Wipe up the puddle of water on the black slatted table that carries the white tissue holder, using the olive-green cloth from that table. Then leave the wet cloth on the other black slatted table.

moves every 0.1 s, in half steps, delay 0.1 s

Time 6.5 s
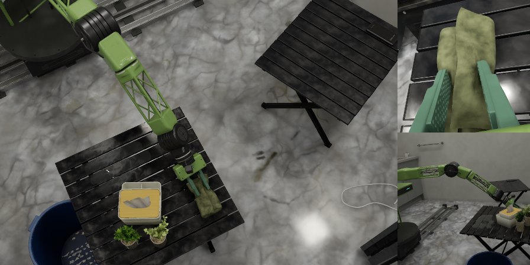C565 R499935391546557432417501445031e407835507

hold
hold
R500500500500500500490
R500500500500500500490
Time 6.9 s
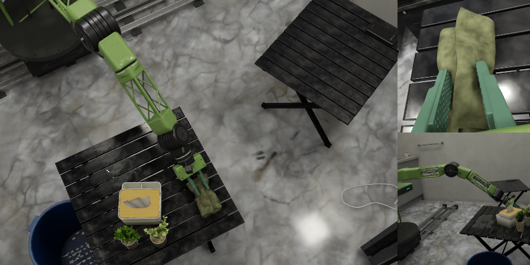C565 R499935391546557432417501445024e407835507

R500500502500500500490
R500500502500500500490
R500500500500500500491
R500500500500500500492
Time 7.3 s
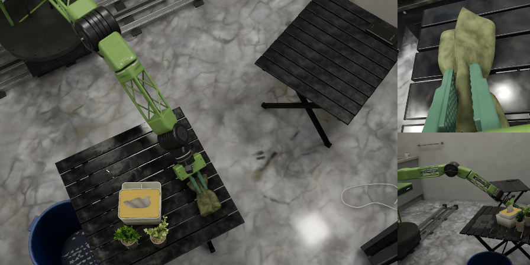C565 R499935391546557432417500445015e407835507

R500500500500500500493
R500500500500500500493
R498484500500500500493
R498450502
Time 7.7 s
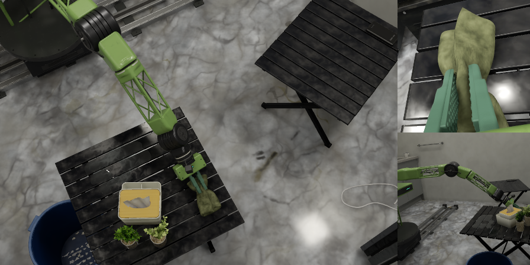C565 R499934391546557432417500445014e407833507

R491436509500498502500
R483452519
R479468521498496502500
R479472523498496502500
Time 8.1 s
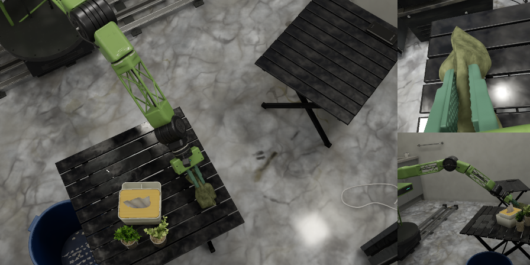C565 R496923394546557432418499443014e406819508

R476472526498496502500
R465482538499496504500
R453490552497494505500
R445494563497492507500
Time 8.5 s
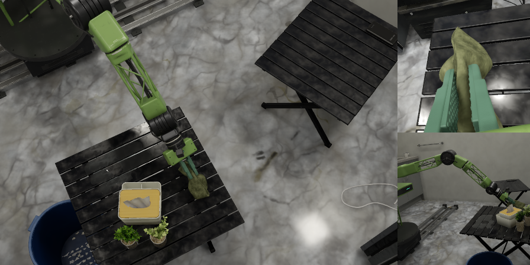C565 R488918403547557432420496441014e403804510

R434498571497490507500
R427498578495488507500
R425498580495488509500
R427498580495490509500
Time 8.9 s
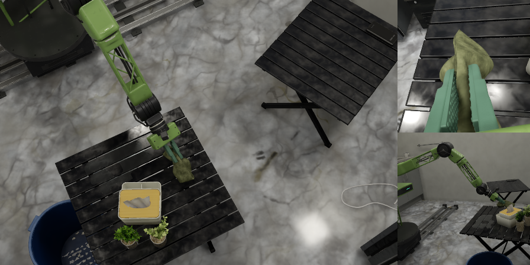C565 R473918420549557434425490435014e399787513

R429498576495490509500
R441500562497492507500
R469500533
R491502507500498502500
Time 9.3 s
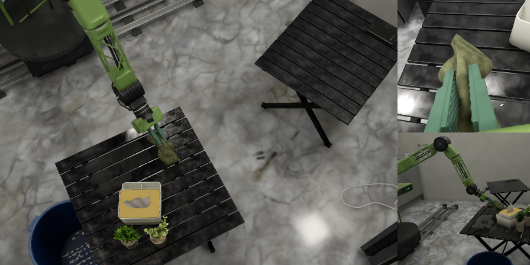C565 R461917433550557435429485432014e395778515

hold
hold
hold
R500500500
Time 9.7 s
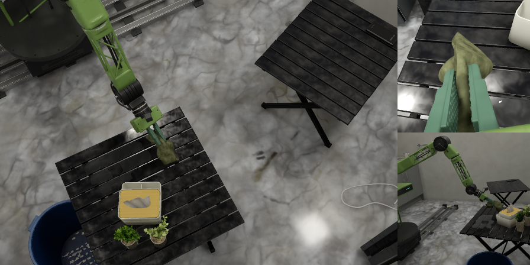C565 R461917433550557435429485431014e395778515

hold
hold
R500500500498498500500
hold
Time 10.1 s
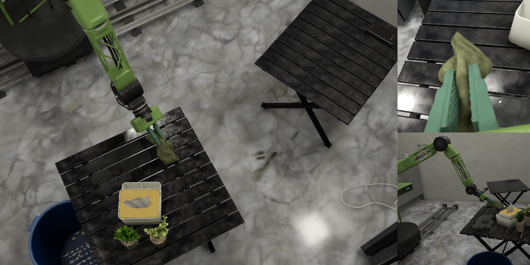C565 R461917433551557435429485431014e395778515

hold
hold
hold
hold
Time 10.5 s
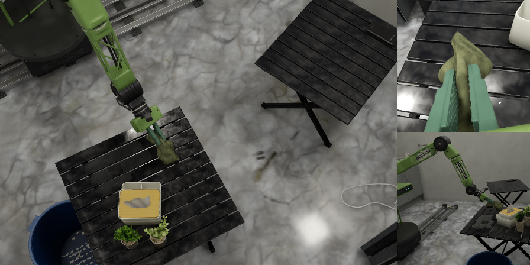C565 R461917433551557435429485431014e395778515

hold
hold
hold
R478504501500500502500
